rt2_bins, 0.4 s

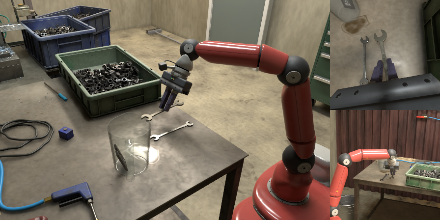R 459 -347 832, 51 3 -86, 14 -99 5, 14. Camera 1004 372 1359, -52 -68 -51, -80 60 2

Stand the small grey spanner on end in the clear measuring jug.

0 154 147 181 71 121 196 255
